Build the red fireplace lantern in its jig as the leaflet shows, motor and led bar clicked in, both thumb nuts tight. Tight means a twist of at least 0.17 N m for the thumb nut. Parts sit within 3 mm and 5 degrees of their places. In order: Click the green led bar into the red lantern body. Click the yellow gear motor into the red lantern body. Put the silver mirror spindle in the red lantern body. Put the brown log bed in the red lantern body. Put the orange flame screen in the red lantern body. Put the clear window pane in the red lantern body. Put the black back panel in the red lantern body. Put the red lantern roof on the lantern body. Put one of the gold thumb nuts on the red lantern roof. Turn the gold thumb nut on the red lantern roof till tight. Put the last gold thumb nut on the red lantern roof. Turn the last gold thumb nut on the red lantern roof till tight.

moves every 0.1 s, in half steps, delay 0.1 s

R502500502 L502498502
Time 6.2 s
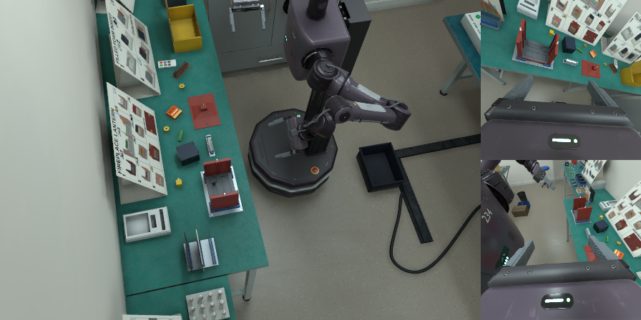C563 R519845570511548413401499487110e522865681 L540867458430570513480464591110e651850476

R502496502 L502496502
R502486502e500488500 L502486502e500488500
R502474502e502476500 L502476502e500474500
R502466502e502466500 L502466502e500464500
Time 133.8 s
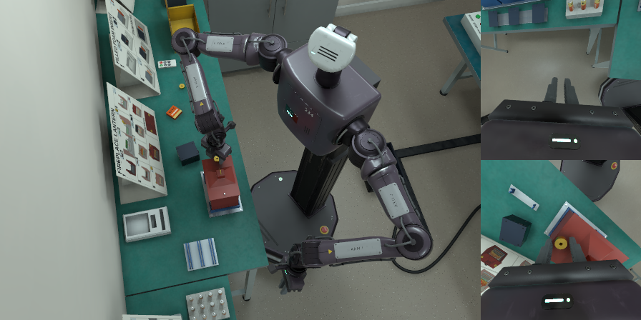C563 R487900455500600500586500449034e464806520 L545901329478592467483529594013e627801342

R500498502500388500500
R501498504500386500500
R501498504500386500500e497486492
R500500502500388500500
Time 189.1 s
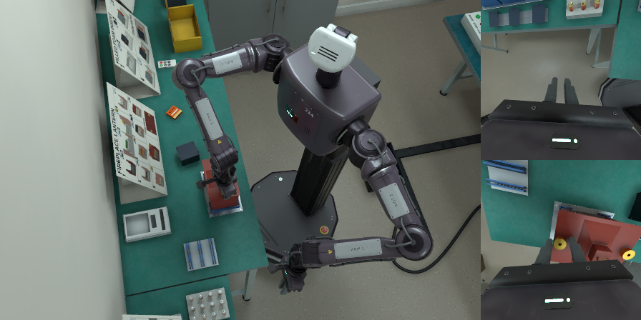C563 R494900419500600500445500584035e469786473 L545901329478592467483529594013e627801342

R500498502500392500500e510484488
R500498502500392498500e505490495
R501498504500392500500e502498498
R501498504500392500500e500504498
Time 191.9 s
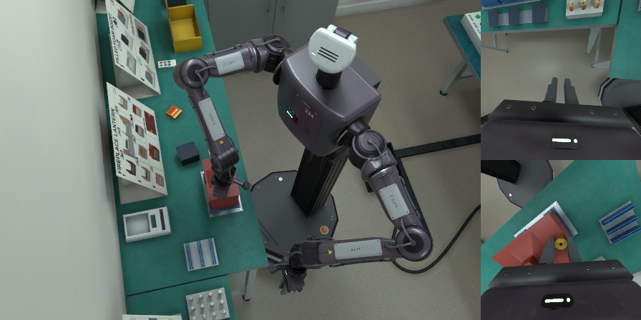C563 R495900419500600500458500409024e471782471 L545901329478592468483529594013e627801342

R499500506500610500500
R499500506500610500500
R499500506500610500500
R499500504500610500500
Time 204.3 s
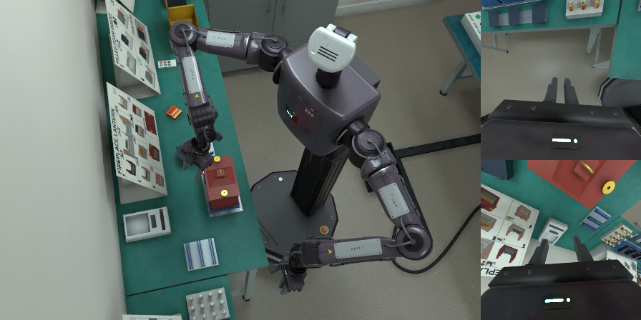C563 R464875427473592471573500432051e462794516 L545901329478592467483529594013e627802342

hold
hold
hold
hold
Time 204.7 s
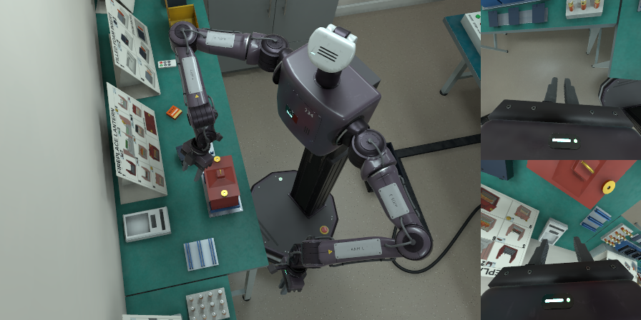C563 R464875427473592471573500432051e462794516 L545901329478592467483529594013e627802342

hold
hold
hold
hold
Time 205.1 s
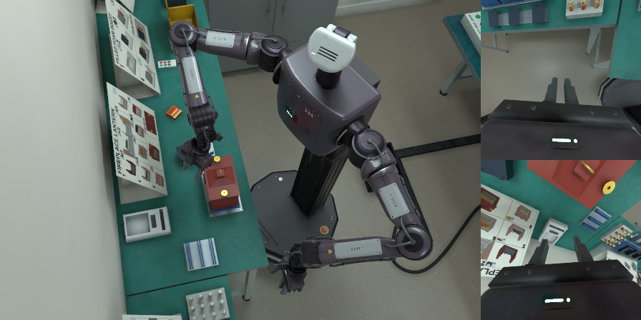C563 R464875427473592471573500432051e462794516 L545901329478592467483529594013e627802342

done
